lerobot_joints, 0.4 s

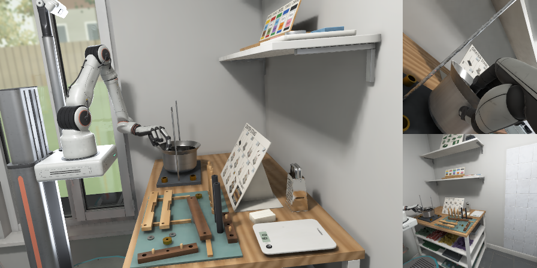R joints -66 32 133 -106 89 126, 437 217 130, 44 -40 -80, 79 -26 56, 0, tips 27 60 174, 32 82 178, 8 77 175, -14 61 80, -31 60 73. Torso joints 586. Base. Camera 591 -1390 554, 3 98 -21, 100 -5 -8
{"j1.pos": -65.9, "j2.pos": 31.9, "j3.pos": 132.8, "j4.pos": -105.7, "j5.pos": 88.8, "j6.pos": 125.9, "grip.pos": 0, "thumb_x.pos": 26.8, "thumb_y.pos": 60.0, "thumb_z.pos": 174.0, "index_x.pos": 32.1, "index_y.pos": 82.4, "index_z.pos": 177.8, "middle_x.pos": 8.4, "middle_y.pos": 77.3, "middle_z.pos": 175.5, "ring_x.pos": -14.1, "ring_y.pos": 60.7, "ring_z.pos": 79.9, "little_x.pos": -31.2, "little_y.pos": 59.5, "little_z.pos": 72.5, "t1.pos": 586.0, "forward.pos": 0.0, "left.pos": 0.0, "turn_left.pos": 0.0}

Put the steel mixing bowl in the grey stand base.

{"j1.pos": -66.3, "j2.pos": 32.9, "j3.pos": 132.6, "j4.pos": -106.3, "j5.pos": 89.7, "j6.pos": 126.5, "grip.pos": 0, "thumb_x.pos": 24.7, "thumb_y.pos": 84.3, "thumb_z.pos": 164.2, "index_x.pos": 30.5, "index_y.pos": 67.2, "index_z.pos": 172.3, "middle_x.pos": 7.5, "middle_y.pos": 63.2, "middle_z.pos": 166.9, "ring_x.pos": -14.2, "ring_y.pos": 60.2, "ring_z.pos": 80.2, "little_x.pos": -30.4, "little_y.pos": 58.9, "little_z.pos": 72.5, "t1.pos": 586.3, "forward.pos": 0.0, "left.pos": 0.1, "turn_left.pos": 0.0}
